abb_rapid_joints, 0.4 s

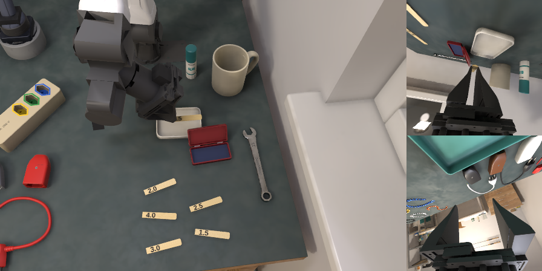R joints -6 -37 137 38 83 7, 304 -300 124, 67 5 -74, 11 98 17, 75. L joints 12 -5 124 68 134 104, 297 340 74, 6 70 -71, -100 4 -4, 11. Camera 698 333 718, -48 9 -88, 13 99 3
T_ROB_R: MoveAbsJ [-6.2,-36.8,136.6,38.3,83.0,6.7], vmax, fine, tool0;
T_ROB_R: g_MoveTo 75.0;
T_ROB_L: MoveAbsJ [12.0,-4.6,124.2,67.5,134.1,103.6], vmax, fine, tool0;
T_ROB_L: g_MoveTo 10.9;

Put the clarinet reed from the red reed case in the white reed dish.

T_ROB_L: MoveAbsJ [16.8,-5.0,131.1,66.0,133.8,109.0], vmax, fine, tool0;
T_ROB_L: g_MoveTo 10.1;
